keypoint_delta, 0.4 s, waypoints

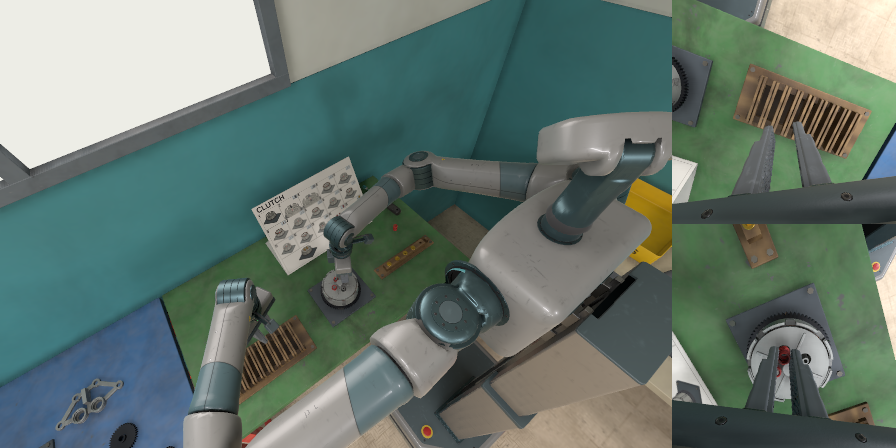R -42 952 494, 0 100 -1, 7 -1 -100, 15. L -263 867 281, 0 100 0, -44 0 -90, 25. Base. Camera 1065, -6 80 60, 100 8 0

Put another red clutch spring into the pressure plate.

R500503500501500485499500515 L500500500 B500500500
